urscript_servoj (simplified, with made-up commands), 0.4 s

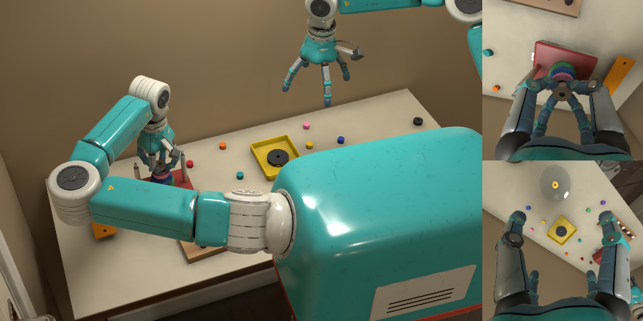R joints 143 25 -118 80 -27 71 146, 419 11 306, 0 0 -100, 0 100 0, 126, tips 0 -73 123, 72 0 123, 0 72 123, -72 0 123. L joints 55 82 -47 112 -87 92 -163, 415 387 139, 0 -1 -100, -90 43 0, 21, tips 0 17 122, 18 0 122, 0 -17 122, -17 0 122. Torso joints 408. Base. Camera -665 475 1230, 68 -18 -71, -26 -97 0
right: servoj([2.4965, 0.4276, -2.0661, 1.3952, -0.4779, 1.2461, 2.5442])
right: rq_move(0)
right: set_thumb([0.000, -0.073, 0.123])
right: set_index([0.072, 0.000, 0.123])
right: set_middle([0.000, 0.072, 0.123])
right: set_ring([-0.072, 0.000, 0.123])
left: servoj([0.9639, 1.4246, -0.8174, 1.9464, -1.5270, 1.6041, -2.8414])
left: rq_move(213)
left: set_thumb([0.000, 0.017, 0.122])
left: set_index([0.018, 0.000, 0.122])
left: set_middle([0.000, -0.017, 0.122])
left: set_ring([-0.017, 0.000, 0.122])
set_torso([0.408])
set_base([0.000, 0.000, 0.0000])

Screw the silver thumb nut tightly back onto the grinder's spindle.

right: servoj([2.4965, 0.4279, -2.0663, 1.3963, -0.4780, 1.2452, 2.5444])
left: servoj([0.9701, 1.4223, -0.8160, 1.9406, -1.5224, 1.6131, -2.8507])
left: rq_move(226)
left: set_thumb([0.000, 0.018, 0.122])
left: set_index([0.019, 0.000, 0.122])
left: set_middle([0.000, -0.018, 0.122])
left: set_ring([-0.018, 0.000, 0.122])
set_base([0.000, 0.000, 0.0001])
